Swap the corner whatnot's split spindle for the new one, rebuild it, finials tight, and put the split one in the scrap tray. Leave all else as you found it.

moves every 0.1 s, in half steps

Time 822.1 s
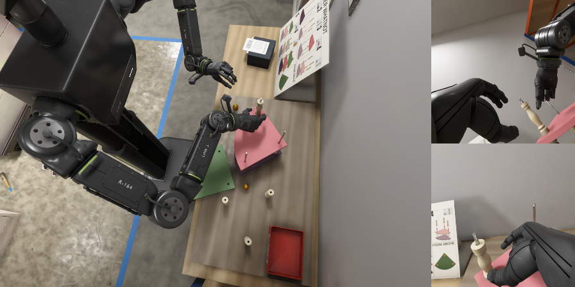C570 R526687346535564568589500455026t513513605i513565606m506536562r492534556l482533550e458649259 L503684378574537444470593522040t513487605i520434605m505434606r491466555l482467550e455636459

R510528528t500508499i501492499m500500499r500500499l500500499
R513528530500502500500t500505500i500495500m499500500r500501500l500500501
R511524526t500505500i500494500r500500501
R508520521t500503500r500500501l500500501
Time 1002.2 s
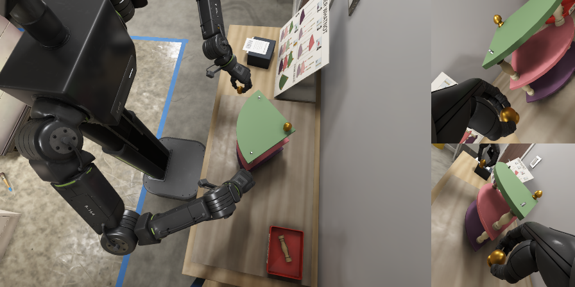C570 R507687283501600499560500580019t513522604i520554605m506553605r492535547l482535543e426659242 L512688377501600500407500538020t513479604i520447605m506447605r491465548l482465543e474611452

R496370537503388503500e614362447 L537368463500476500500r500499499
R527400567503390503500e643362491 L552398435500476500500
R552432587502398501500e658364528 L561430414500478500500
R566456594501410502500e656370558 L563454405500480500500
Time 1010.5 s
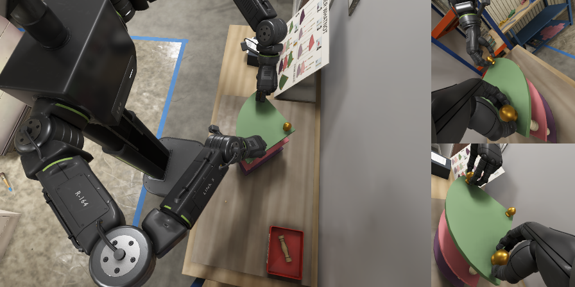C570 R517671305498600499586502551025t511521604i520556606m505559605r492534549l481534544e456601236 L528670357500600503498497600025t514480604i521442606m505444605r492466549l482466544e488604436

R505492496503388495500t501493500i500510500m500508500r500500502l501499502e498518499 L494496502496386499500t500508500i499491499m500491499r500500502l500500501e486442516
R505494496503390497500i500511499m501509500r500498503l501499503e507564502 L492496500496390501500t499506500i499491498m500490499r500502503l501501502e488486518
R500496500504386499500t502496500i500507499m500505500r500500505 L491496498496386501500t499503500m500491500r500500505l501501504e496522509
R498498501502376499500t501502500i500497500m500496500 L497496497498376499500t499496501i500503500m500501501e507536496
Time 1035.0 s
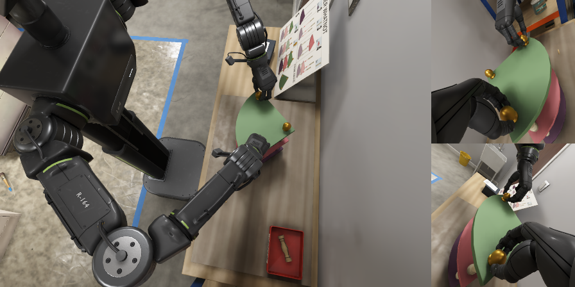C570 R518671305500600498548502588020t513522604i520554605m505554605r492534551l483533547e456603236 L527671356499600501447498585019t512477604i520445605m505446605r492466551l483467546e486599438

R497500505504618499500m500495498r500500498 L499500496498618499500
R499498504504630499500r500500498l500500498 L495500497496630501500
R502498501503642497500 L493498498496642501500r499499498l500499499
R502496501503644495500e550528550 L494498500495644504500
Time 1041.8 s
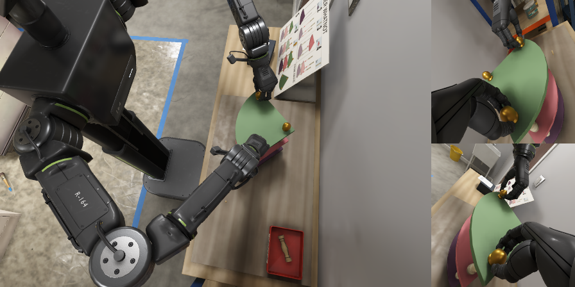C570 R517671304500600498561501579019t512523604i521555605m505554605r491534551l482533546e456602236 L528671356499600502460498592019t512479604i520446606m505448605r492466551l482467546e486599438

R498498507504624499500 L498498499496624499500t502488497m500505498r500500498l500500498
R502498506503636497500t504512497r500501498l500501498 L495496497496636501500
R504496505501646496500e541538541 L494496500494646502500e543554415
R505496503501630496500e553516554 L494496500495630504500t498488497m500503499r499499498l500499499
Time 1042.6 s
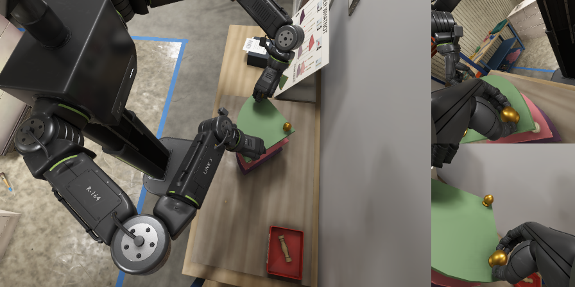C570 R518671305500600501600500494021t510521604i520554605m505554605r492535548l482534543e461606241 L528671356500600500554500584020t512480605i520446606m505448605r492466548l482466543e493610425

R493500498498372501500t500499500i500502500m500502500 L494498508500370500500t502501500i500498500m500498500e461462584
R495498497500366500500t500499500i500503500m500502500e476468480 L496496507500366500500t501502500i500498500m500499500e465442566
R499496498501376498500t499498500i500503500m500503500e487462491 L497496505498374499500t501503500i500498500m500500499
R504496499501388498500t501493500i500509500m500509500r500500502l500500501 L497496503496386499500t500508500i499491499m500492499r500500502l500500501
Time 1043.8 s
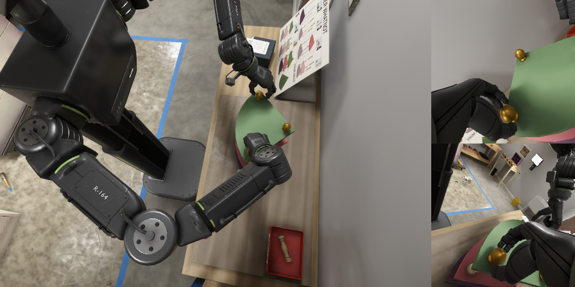C570 R517671304501600500472500596029t513520604i520562605m505562605r492534555l482533550e464613245 L528671357500600499403500522031t513480604i520438606m505437605r491466555l482467550e489603434

Rt500503500i500495500m500496500 Lt500496500i500506500m500505500
Rt500503500i500495500m500496500 L496498499500496500500t500501500i500506500m500506500
Rt500503500i500495500m500496500 Li500506500
R498498501500500500500t500498500i500497500m500496500 Li500501500m500505500
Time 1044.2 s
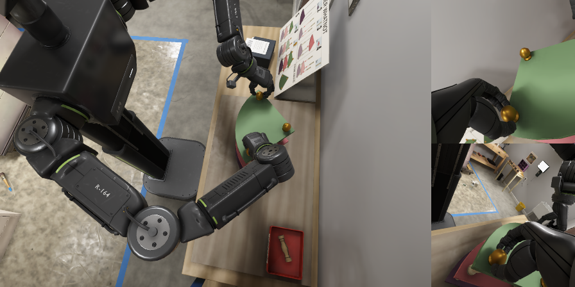C570 R517671305501600500467500594022t512522604i520557606m505557605r492534556l482533550e465613246 L528670357500600500401500517024t513480605i520444606m505444606r491466555l482467550e489604432

Ri500500499m500496500 Lm500506500
Rm500496500 Lm500506500
Rt501504499i499497499m500499499 Lt500497499i500504499m500501499
Rt501510498i499494499m500498498r500500498l500500498 Lt500492499i499506499m500503498r500500499l501500499
Rt501512497i499493499m500497498 Lt501488497i499508498m500505497r500500497l501500498
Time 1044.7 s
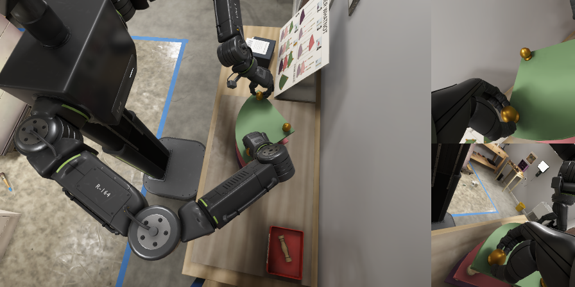C570 R517671305501600500467500594021t513522604i520556605m505555605r492534555l482533550e465613246 L528671357500600499401500517021t513479604i520445606m505447606r491466555l482467550e489604432

R498498499500514500500t501508498i500494499m500497499r500500497l501500498 L496498499500514500500t501492499i499506499m500504498
R496500499500554500500t501507499l501500498e477488469 L498500499500556500500l501500498
R496500501500596500500i499494499r500500498 L498500499500596500500r500500498l501500498
R496500501500620500500r500500498l500500498 L498500499500620500500i499506498r500500498
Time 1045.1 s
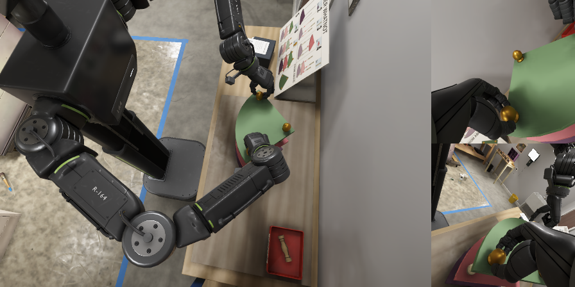C570 R517671305500600499489501599020t512523604i521556605m505554604r492534552l483533547e462611242 L528671357499600500408499539020t513478604i520445606m505447605r492467552l483467547e488603436

R496498501502626499500t501509498r500500498l500500498e458448454 L497500497499626498500t501492498i499507498r500500498l500500498e485466521
R499498502504620499500t501511497i499493498m500497499r500500498 L499500498498620499500t501491498i499508498m500505498r500500498l500500498
R497498503504614499500r500500498l500500498e484438486 L503498497497612497500t501490497r500500498e503504495
R495498505504610499500t502511497i499492498m500499500r500500498e486478487 L505498496498608499500r500500498l500499498
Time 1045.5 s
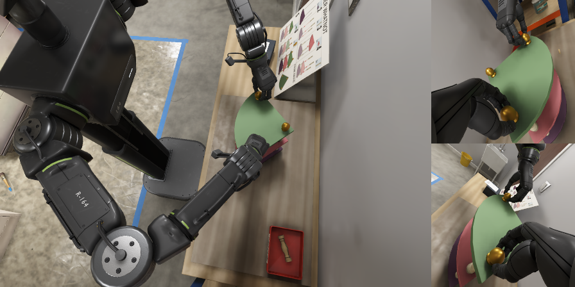C570 R517671304500600498554502584018t510524604i521556605m505552604r492533550l482533545e456602236 L528671356499600502452498588020t513478604i520445606m505447605r492467550l482467545e486599438

R493498506504616499500t504510498m500499500l500501498e494500493 L501498498496618499500r500499498e515570479
R496498507504628499500t507510498i498492498m500498499r500501498 L498498499496630501500t500489497m500503499
R502498506503640497500 L494498500494642502500
R502496508503646495500 L494498500494644502500e546540404
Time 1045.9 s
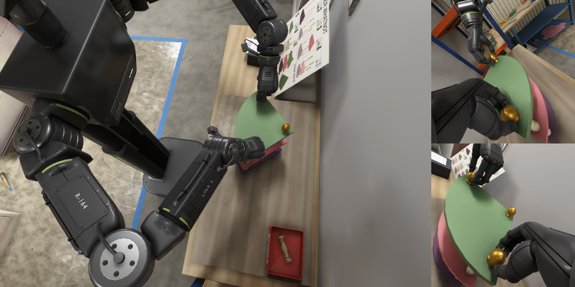C570 R516671304498600499594502533018t509523604i520555605m505552603r492534548l482534543e456604236 L528671356500600502517498599019t514478604i520445606m505448605r492466548l482466544e489609433

R502496508501614496500t508512497i499494498m500499500r499501499l500501499e550520550 L494498502494614502500
Rt508510498i499495499e537500535 L497498503496566501500t500491498i499507498m500503499r500499499l500499499
R498496507499494498500t503504499i500498499r500501500 L495498505500494500500t500496499i500502499m500501499
R496498507498428499500t501500500i500501500m500500499r501499501l500499501 L496498507502428499500t500499500i500499500m500499500r500501500l500500501
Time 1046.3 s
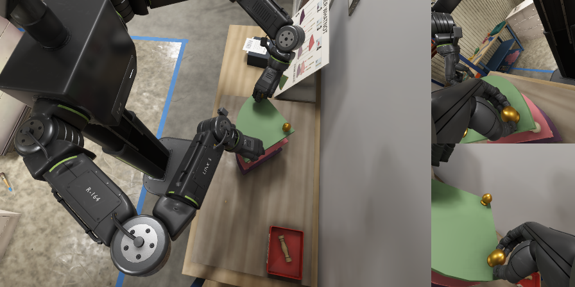C570 R517671304500600501599500488018t508523604i520555605m505552604r491535547l482535543e461605241 L528671356500600499559501581020t513480604i520446606m505448605r492465548l482465543e493611425

R495500504498382501500t500499500i500501500m500501500e460472461 L494498508502382499500t501500500i500498500m500498500r500501501l500501501e466472578
R495500504498362501500t500499500i500502500m500502500e470476473 L496500507500362500500t501501500i500498500m500498500e460454580
R498498501499368498500t500498500i500502500m500501500e482452486 L496498507498364501500t501503500i500498500m500499500
R502496499503380497500t500496500i500505500m500504500 L497498505496376499500t500505500i499496500m500496500
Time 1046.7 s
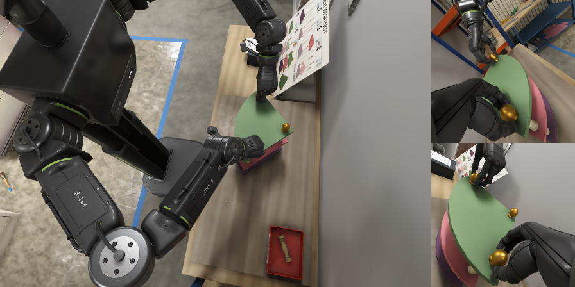C570 R516671305498600498585503553023t508521604i520557605m505556604r492534548l482534544e456601236 L528671357500600502496498600025t513480604i521441606m505444605r492466548l482466544e487605436

R506494498503392495500t502493500i500508500m500509500r500500502l501499502e502510501 L495498504496388499500t500508500i499491499m500490499r500500503l500500502e486446516
R506492498503390497500t503494500m501510500r499501504l501499504 L492498500496390499500t499505500i499491499m500489499r500501503l500500503e490490515
R500494500503384497500t503496500m501507501r499500504 L493496496498386501500i500495499m500493500r500501503e498524507
R496496501504374499500t503502500i500498500m500498501 L497496497498376499500t500495500i500503500m500502500r500500505l501501504
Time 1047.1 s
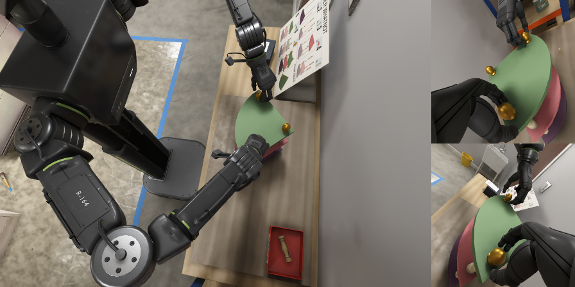C570 R517671304500600498539502592038t511514604i520564605m505565604r492534551l482533547e457604237 L527672357498600502438498579041t513486604i520433605m505433605r492467551l482466547e485601440

R495498504504364499500r500500502l500500501 L503494497499364496500t500490500i500508500m500507500r500499503l501501502e524538466
R497498505504378499500t501506500i500495500m500496500r500500503l500500503 L504494499498376494500t500495500i500503500m500503500r500499503l501501503
R497498505502414499500i500495500m500495500r500500503 L504494499498414494500t500496500i500505500m500504500
Rt500504500i500495500m500495500 L500496500499454496500t500498500i500504500m500504500l500500501
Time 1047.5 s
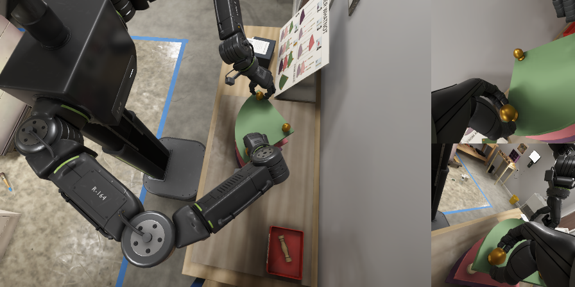C570 R517671305501600500474500597029t512519604i520560605m505561605r492534555l482533550e464612245 L528671357499600500403499524029t513480604i520438605m505438605r492466555l482468550e488606434

R496496501500482500500t500503500i500495500m500495500
Rt500503500i500499500m500495500 Lt500502500i500505500m500504500
R496498499t500503500m500495500 Li500504500m500504500
Rt500499500i500501500m500495500 Li500499500m500504500
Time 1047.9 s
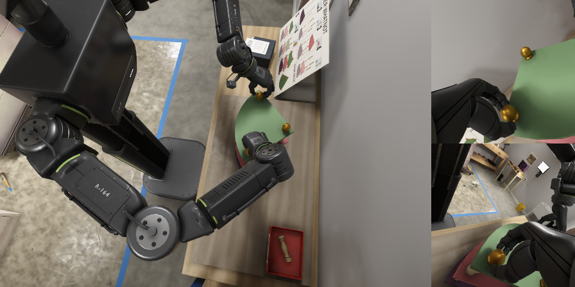C570 R517670305501600501467500594022t512521604i520558606m505555606r492534555l482533550e465612246 L528671357500600500401500517025t513481604i520443606m505444605r492466555l482467550e489606433

Rt500501500i500498500m500499500 Li500499500m500504501
Rt501506499i500495499m500497498r500500499l500500499 Lm500504500
Rt501509498i499494499m500496498r500500497l500500498 Lt500499500i500501500m499500500
Rt501508498l501500498 Lt501494499i500504499m500501498r500500499
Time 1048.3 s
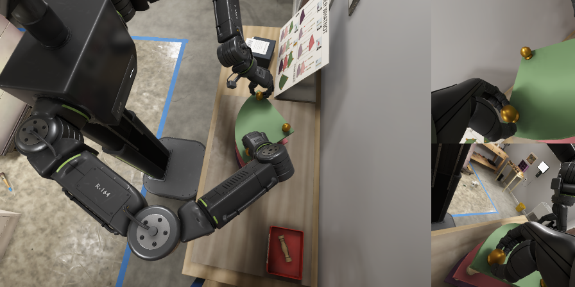C570 R517671305501600500467500594020t513523604i520556605m505554605r492534554l482533549e465612246 L528671357500600500401500517025t512481604i520442605m505446605r492466555l482467550e489606433

Ri499495499m500496499l501500498 Lt501489498i499506499m500503498r500500498l500500498
Rr500500498l501500498 Lt501488498i499506499m500505498r500500497l501500498
R496498499500512500500t501510498i499493498m500494498r500500498 L498498499500512500500t501491498
R496500499500538500500t501512497i499492498m500493497r500500498l500500498 L498498499500538500500t501490497i499506498m500505498r500500498l501500498e491490519
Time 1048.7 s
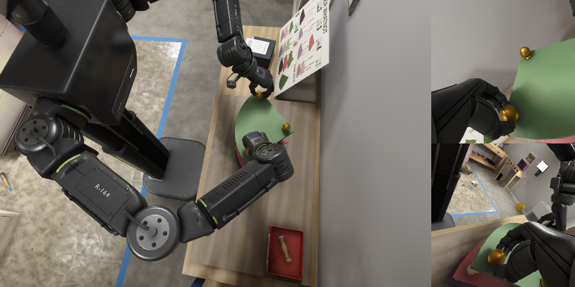C570 R517671305500600500470500595020t512523604i520556605m505554605r492534551l483533547e465612246 L528671357500600500402500520020t513478604i520444605m505447604r492466553l483467548e489606433

R496500499500564500500t501513497r500500498l500500498 L499498498500564500500t501489497i499507498r500500498
R498498499500584500500t502514496i499492498r500500498 L499498498500582500500t501487497i500508498m500507498r500500498l500500498
R496498499502590499500t502516495i499491498m499492497r500500498l500500498e461474457 L499498498500590500500t500488497m500506498r500500498l500500498e480478526
R498498499502594499500t503518495r500501498l500501498 L499498498498594499500r500500498
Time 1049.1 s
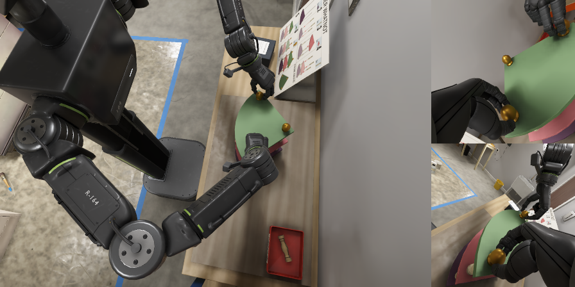C570 R517671305500600499513501599019t512523604i520555605m505553605r492534549l482533545e459610239 L528671357499600501419499559019t513477604i520444605m505447605r492466550l483467546e486604438

R498498499502594499500t503519494i499490497m499491497 L499498498498594499500t501486496i499509497m500507497r500500498l500500498
R496498499502594499500m500492497e481440485 L499498498498594499500t502484495i498510497m499508497l500499498
R496498499502582499500r500501499l500501499 L499498498498582499500t502483495m499509497r499499498
R494498502504556499500 L499498498498556499500
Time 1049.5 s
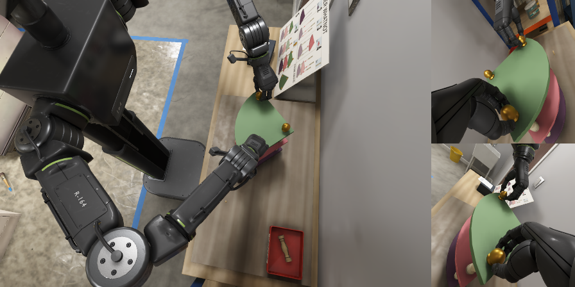C570 R517671304501600499559500581017t511524604i521555605m505552605r492535548l482534543e455601236 L528671357499600500457499590018t513477604i520445605m504448604r492466548l482466544e485601439

Ll500499499
L498498501499512498500t500487496i499508498m501505498r500499499
L496498501t499488497m501503499
Rt506519494i497490497r499501499 Li499507499r500499499l500499500
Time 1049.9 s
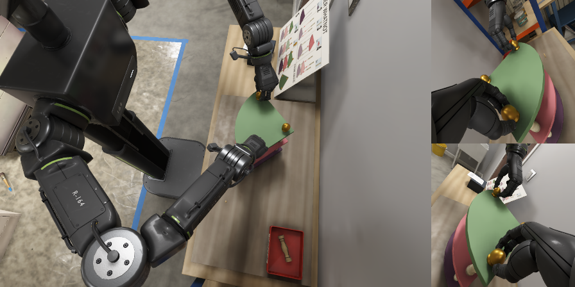C570 R517671304501600500565499576017t510524604i521555605m505552605r492535547l482535543e455599235 L528671356500600500465500594019t514478604i520445605m505449605r492465547l482466543e485602439

Li499507498m500504498r500499500
hold
R497498503500498500500t505516495i498491497m500494497
R497498503498476501500t502507498i500496499m500497499
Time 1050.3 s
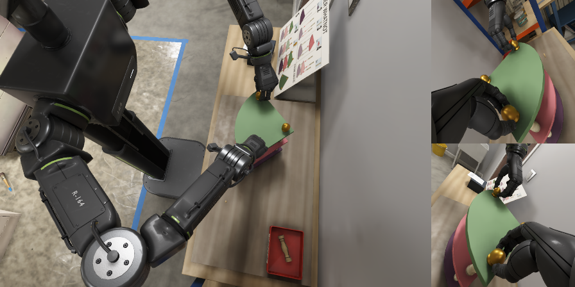C570 R516671304501600500564499577018t511523604i520555605m505552605r491536547l482535543e455599235 L528671356500600500465500594019t514478604i520445605m505448605r492464547l482465543e485602439

R495498504498448501500t499500500i501500500m500501500
R493498506498424501500t499499500i500501500
R491498507500412500500t499498500i500501500m500502500
R493498506502408501500t500498500i499502500m500502500 L498498501
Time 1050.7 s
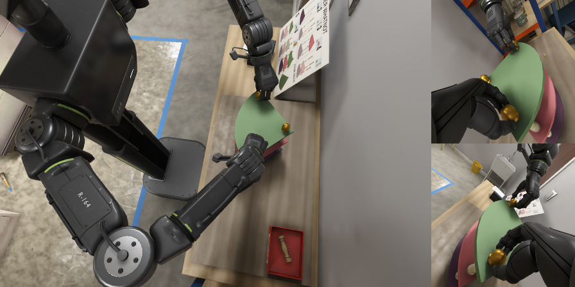C570 R516671305501600499530501595023t510521604i521557605m505555605r491536547l482535543e456604236 L528671357500600500465500594019t513478604i520444605m505448605r492464547l482465543e485602439

R495498504502406499500t500499500i500501500e535542536
R496498501502406499500t501496500i500504500m500506500r500499502l500500501
R496498501500408500500t502502500i500497500m500501500r500498509l501498507
R497498503500428500500t502501500i499494500
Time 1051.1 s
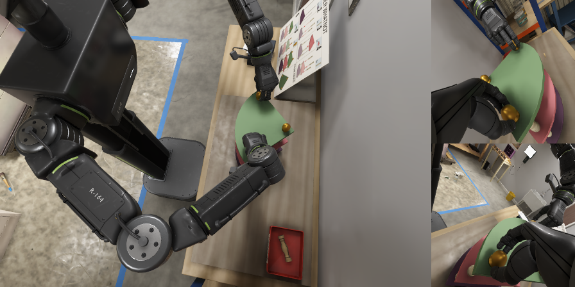C570 R516671305500600500480500598026t511519604i520558606m505558605r491534551l482533546e462610242 L528671357500600500465500594019t513477604i520444605m505448605r492464547l482465543e485602439

R497498503500456500500t502501500i499494500m500499500
Rt501500500i500494500l500500502
Rt500502500i500498500m500499500
Rt500510498i499495498m500495498r500500499
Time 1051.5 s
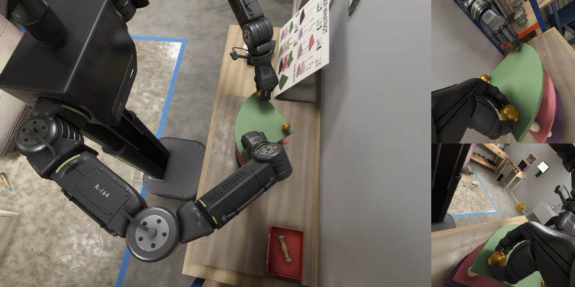C570 R516671305500600500467500594024t513519605i520553606m505557605r491534555l482533550e464612246 L528671357500600500465500594019t513477604i520444605m505448605r492464547l482465543e485602439

Rt501516496i499493497m500493497r500500497l500500498
Rt501512497i499495498m500496498l501500498
Rt501513497i499494498m500497499
R498498501500512500500t501514497i499493498m500496499r500500498l501501498 L496498501500510500500
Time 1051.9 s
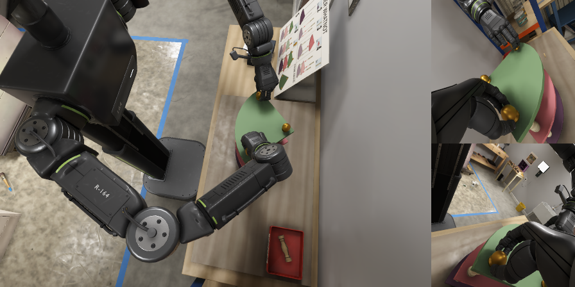C570 R516671305500600500467500594020t513521604i520553605m505554604r491534553l483533548e464612246 L528671356500600500465500594019t513477604i520444605m505448605r492464547l482465543e485602439

R497498503500538500500i499492498r500500498e484490480 L496498499500536500500
R497498503500564500500r500500498l500500498 L498498499500564500500
R497498503500582500500m500495499r500500498l500500498 L495498497498584501500
R499498504502590499500e464470460 L495498497498592501500t499487496m500506498e522540461
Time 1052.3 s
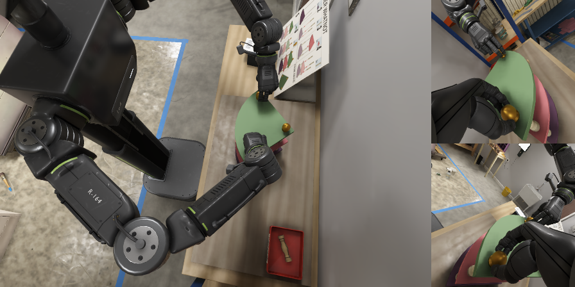C570 R516671305500600499500501600020t512521604i520552605m505554604r491534550l482533545e461610241 L528671356500600501497499600019t513477604i520444605m505448605r492464547l482465543e487606437

R499498504502594499500t503515496r500501498l500500498 L495498497498594501500t499486496i499509498m499507498
R499498504502594499500t503517495i498492497m500495498r500501498l500501498 L495498497498596499500t500484495i499510497m499508497
R499498502502594499500t503519495i498491497m500494498 L495498497498596499500t501483494
R497496505502582499500t504520494i498490497r500501498e496436501 L496498499498584499500e527514434
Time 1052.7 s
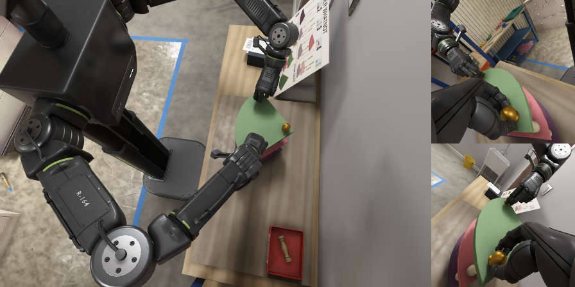C570 R516671305500600499550501587019t512521604i520552605m505553604r492535548l482534543e456602236 L528671356500600500547500588018t512477604i520445605m504448605r492464547l482465543e491611429

R497496505504556499500l500501499 L496498501500556500500
Rr500501499
hold
Lt501484496i499508498m500506498
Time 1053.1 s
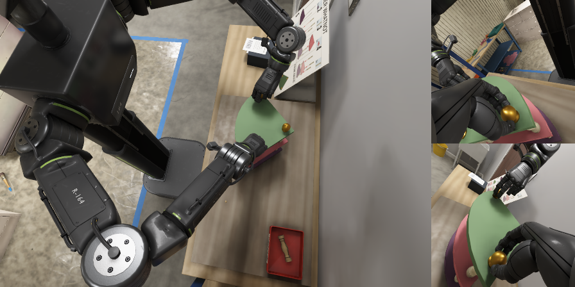C570 R516671305501600500564499576019t512521605i520552605m506553605r492536547l482535543e456596237 L528671356499600500562500578018t512477604i520445605m504449605r492464547l482465543e493612423

R497498503 Lt502482495i499509498m500507497
Lt501487497i499507498m501505498r500499499
R497498503 Lt501488497m501504498
hold
Li499506498
hold
Rt505520494m499493497
L497496505
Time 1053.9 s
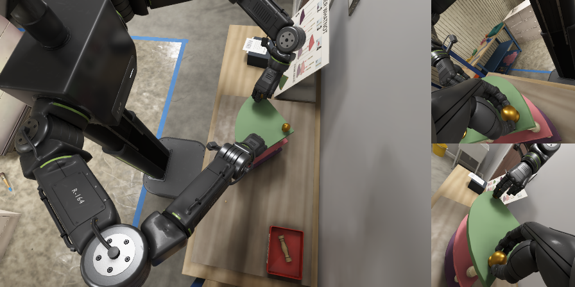C570 R516671305501600500565499576019t512521604i520552606m505553605r492536547l482535543e456596237 L528671356500600500562500578019t512478604i520445605m505448605r492464547l482465543e493612423

hold
hold
L497498503t502487497i499508498m499506498
Lt502486496i499509498m499507497
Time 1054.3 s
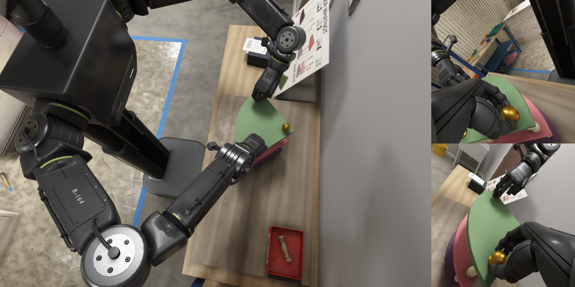C570 R516671305501600500565499576019t513521605i520552606m505553605r492536547l482535543e456596237 L528671356500600500562500578019t512477604i520444605m505447605r492464547l482465543e493612423

L495498504500498500500t502487496i499508498
L495498505500464500500t501495499i499503499m500503499
L496498507500418500500t500501500i500499500m501499500
L496496509500380500500t500501500i500498500m501498500e462470586
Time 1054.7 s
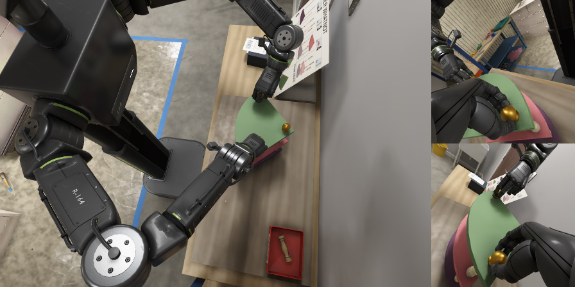C570 R516671305501600500565499576019t513521604i520552606m505553605r492536547l482535543e456596237 L528671356500600501549499587020t512478604i520444605m505447605r492464547l482465543e492611427

L494496510499360498500t501502500i500498500m501498500
L494496508498360499500t501502500i500498500m500499500
L495496504496370499500t500505500i500496500m500497500
L492498502496380501500t500507500i499492499m500492499r500501501l500500502e484462523
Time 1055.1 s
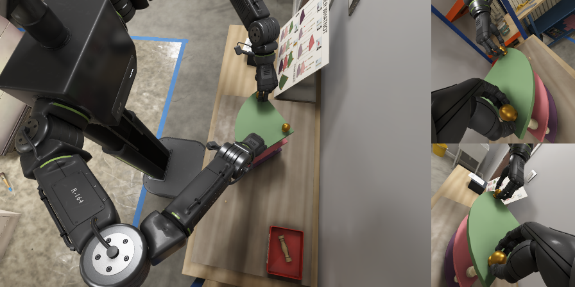C570 R516671305501600500565499576019t513521605i520552606m505553605r492536547l482535543e456597237 L528671357500600503485497599026t512480604i521440606m506442606r492464547l482465543e486603438

L494498500496382501500i499492499m500491498r500502505l500502504e490504517
L496498499496376499500t501500500i499500500m500497499r500501504l500501503
L501494498497366497500i500504500m500502500r500501506l501502504
L504494499498362494500i500501500m500500501r500501505l501501504
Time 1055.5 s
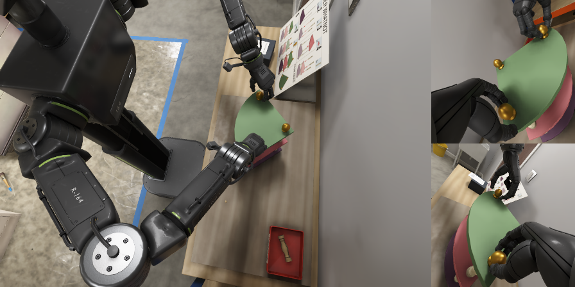C570 R516671305501600500565499576019t514521605i520552606m505553604r492536547l482535543e456596237 L527671357498600502428497569037t512484604i520435605m506435604r492465551l482466546e485604440

L504494499498390494500t500495500i500504500m500504500
L502496499498430494500i500504500m500505500e521510465
Lm500505500
Lt500497500i500505500m500505500
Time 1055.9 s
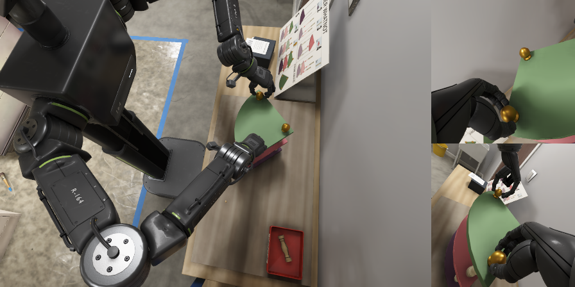C570 R516671305501600500565499576019t514521605i520552606m505552604r492536547l482535543e456596237 L528671357500600500402500520027t513480604i520440605m506440605r492466555l482467550e489607434

Lt500497500i500504500m500505500
Lt500499500i500504500m500505500
Rt501520493i498490496m500495497 Lt500502500i500501500m500505500
Li500499500m500505500
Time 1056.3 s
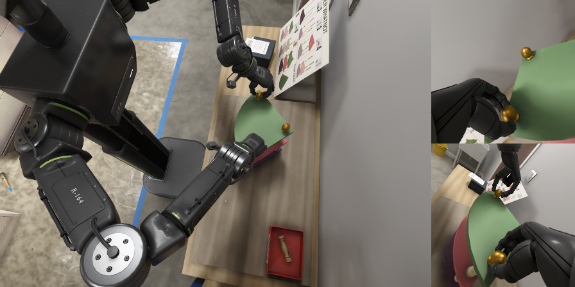C570 R516671305501600500565499576019t514521604i520552605m505553604r492536547l482535543e456597237 L528671357500600500401500517023t513480604i520443605m506446606r492466555l482467550e489607434

Lt500493499i499503499m500502499
R499498502500502500500 L496500501500502500500t501487498i499506499m499504498r500500498l500500498
R499498502500524500500 L496500501500524500500t501490498i499505499m499503498
R499498502500552500500 L498498501500552500500t501490498i500505499m499505498r500500497l501500498
R499498502500576500500 L501498502500576500500t501489497i499506498m500506498l501500498
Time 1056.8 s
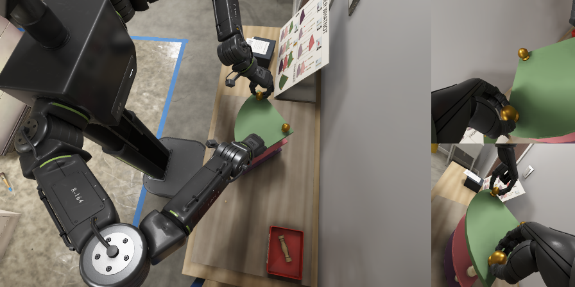C570 R516671305500600500572500570019t513521604i520552605m505553604r492536547l482535543e456596237 L528671357500600500404500527020t513477604i520444605m505446605r492466553l482467548e488607435

R501498504500588500500 L500498500498588501500t500488497i499507498r500500498
R501496504501594498500e518528512 L500500500498592501500t500487497i499508498m500507498r500500498l500500498e483476521
R501496502501596498500 L500500500498594501500t500485496i499509498r500500498l500500498
R501496502501596498500 L500498500499594498500t501483495i499510498m500508497r500500498
